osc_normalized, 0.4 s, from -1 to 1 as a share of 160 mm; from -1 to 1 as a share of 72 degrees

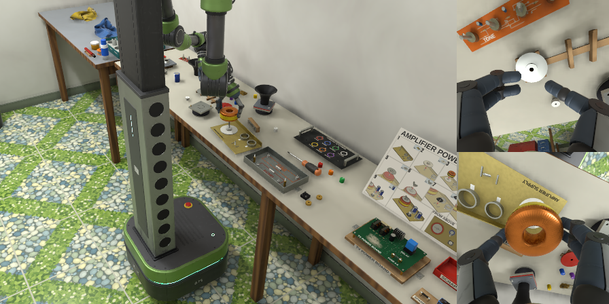R 294 -27 109, 0 -1 -100, -46 89 -1, 79, tips 0 -48 145, 12 49 147, -12 49 147. L 390 378 64, 0 1 -100, -39 -92 -1, 34, tips 0 26 129, 12 -25 130, -12 -25 130. Base. Camera -698 -1436 1101, 47 67 -58, 83 -55 4

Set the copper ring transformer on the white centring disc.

[0.000, -0.020, -0.194, 0.007, -0.004, 0.000, -0.02, 0.000, 0.000, 0.000, 0.000, 0.000, 0.000, 0.000, 0.000, 0.000, -0.004, 0.008, -0.241, -0.008, 0.000, -0.001, 0.55, 0.000, -0.023, -0.001, 0.000, 0.026, 0.000, 0.000, 0.025, 0.000, 0.000, 0.000, 0.000]
